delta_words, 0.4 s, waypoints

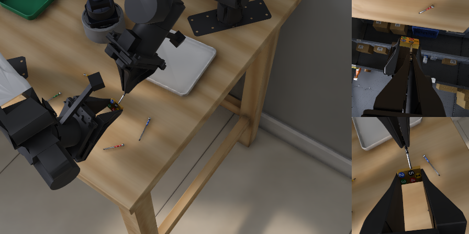R -149 779 507, 52 66 54, 68 5 -73, 30. L -115 748 532, -58 67 -46, 66 4 -75, 4. Camera 1676, -3 85 53, 100 3 0

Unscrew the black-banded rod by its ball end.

R right 0 tipaway 0 close 10 L right 2 near 2 tipaway 29 ccw 34 tipleft 23 close 4
